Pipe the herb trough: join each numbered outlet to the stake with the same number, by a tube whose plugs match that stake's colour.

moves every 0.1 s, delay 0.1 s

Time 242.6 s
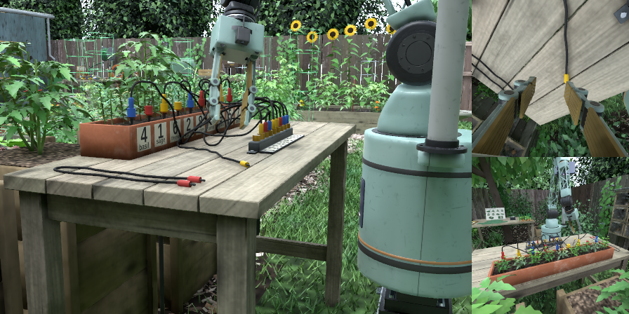C510 R498522541500587451595516528058e535340566

R509518492490486487500
R506518493491487488500
R504518495492487489500
R502515495493489491500
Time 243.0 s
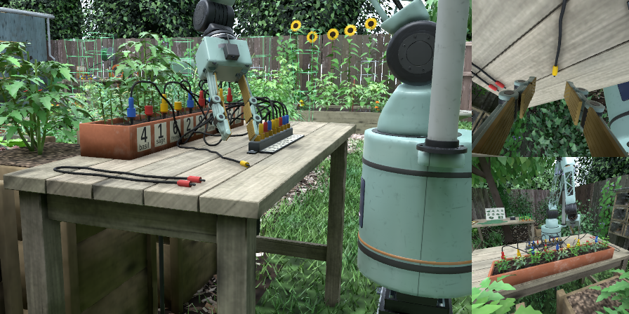C510 R501529538523579443590505543058e518351571

R501512497495492493500
R501507499497496497500
hold
hold
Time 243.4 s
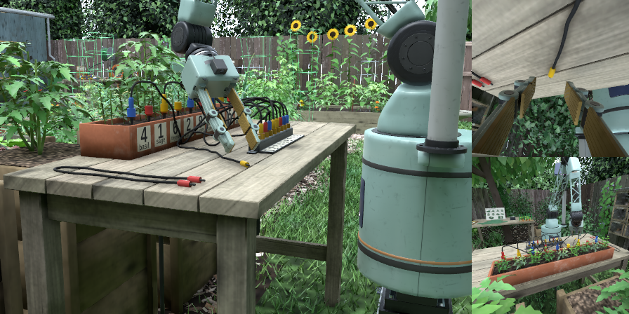C510 R502534537539570440584500554058e503362574

hold
R502507497500503500469
R503515495500505500500
R503518496500507500500
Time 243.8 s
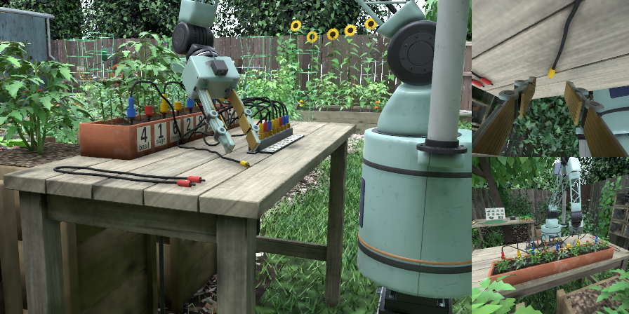C510 R502535536537571440585500553057e503363574

R502515498500507500500
R501511499
R500507499
hold
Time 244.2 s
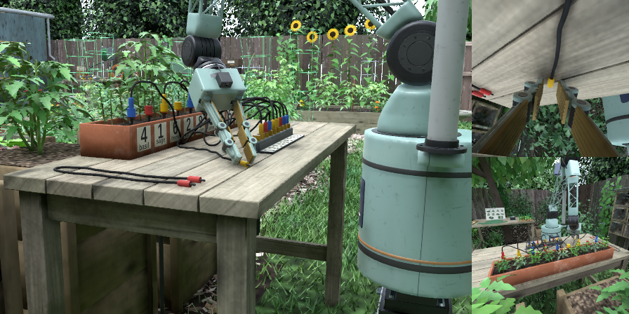C510 R503542535532570436589500545027e499367578

hold
hold
R500501500501500500490
R500501500501500500490
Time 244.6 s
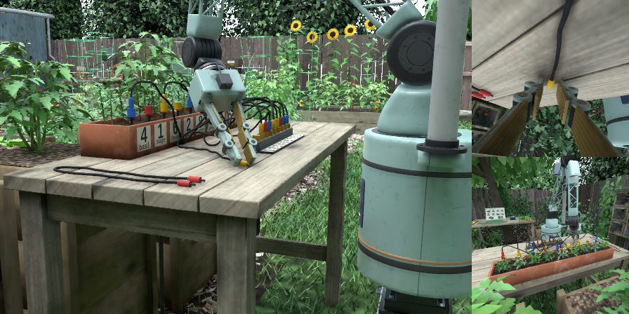C510 R503542535532570437589500545027e499367578

R500501501500500500490
R500501501500500500480
hold
hold
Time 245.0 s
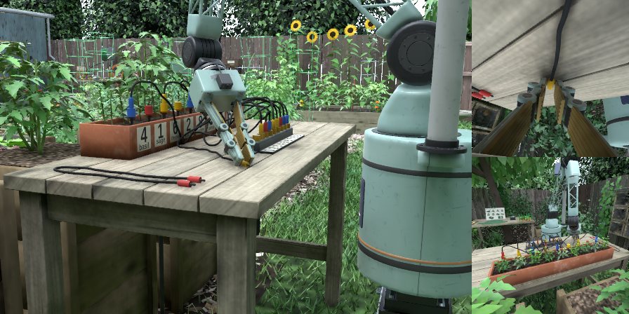C510 R503542535532571437589500545012e499367578

hold
hold
hold
hold
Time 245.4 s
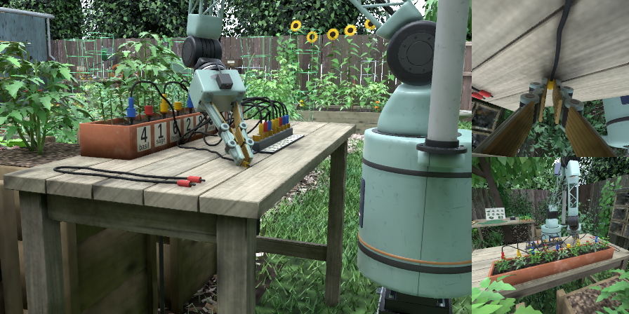C510 R503542535532571437589500545011e499367578

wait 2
R499493499503498502500
R499486498507495505500
R500478498511492507500
R499475499513491508500
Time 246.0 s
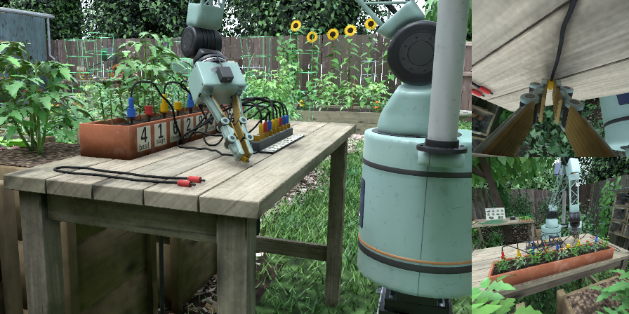C510 R503537534531578446586501551011e507358569

R498472501513492508500
R497471504513492509500
R496470508513492509500
R495469512514492510500
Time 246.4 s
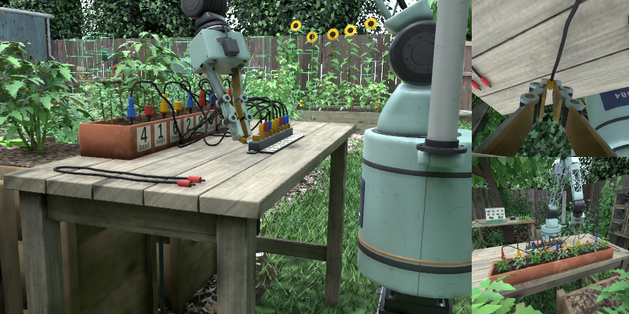C510 R501524536524591466579502561011e529341553

R493470518515493510500
R491472522515493510500
R489474527514493510500
R489476532514493510500
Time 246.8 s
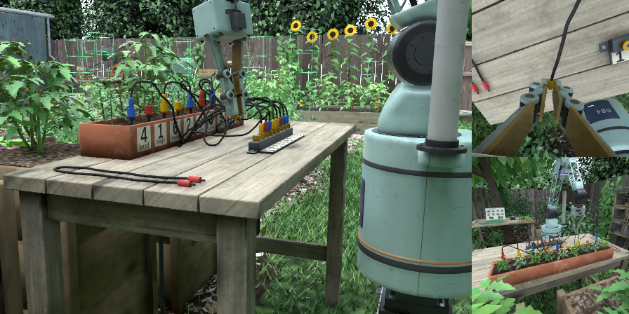C510 R498513544513598486573500569011e548332545

R487478537515493511500
R486480540516493511500
R485481543516493511500
R484482546515492512500
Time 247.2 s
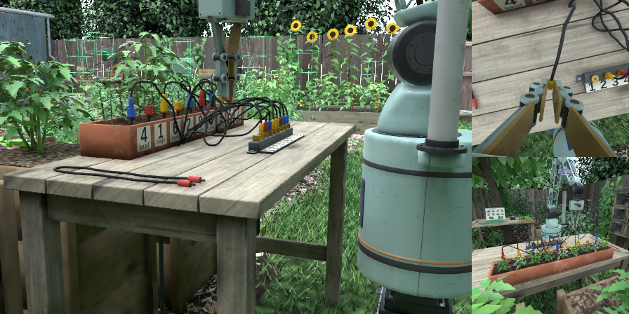C510 R492503560497600505565498576011e565326542

R483484549514491512500
R482485551513490513500
R481487551513489513500
R482486551512489513500
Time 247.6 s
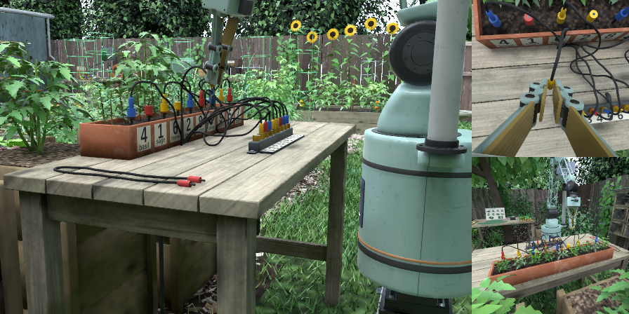C510 R484496581477595519554496584011e574324543

R480487549510488512500
R480488548508488511500
R479489547507488511500
R480488545506487512500
